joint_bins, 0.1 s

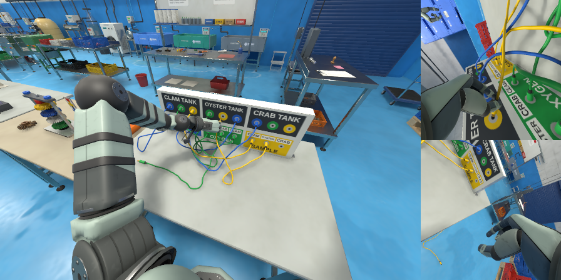R joints 170 -14 -38 113 -47 -24 -25, 470 -275 1077, 8 -19 -98, 90 43 -1, 11, tips 13 23 104, 13 56 105, 5 36 62, -9 34 55. L joints 147 36 -18 101 -46 -1 -123, 596 336 962, 85 14 -50, -21 97 -8, 0, tips 13 -30 104, 13 -47 105, 6 -38 52, -8 -36 47. Torso joints 628. Base. Head 35 41. Camera 122 49 1369, 61 43 -66, 57 -82 0

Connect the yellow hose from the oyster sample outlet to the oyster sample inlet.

128 128 128 128 128 128 128 34 128 128 128 128 128 128 128 128 128 128 128 128 128 128 128 127 128 128 129 0 128 128 128 128 128 128 128 128 128 128 128 128 128 128 128 128 128 128
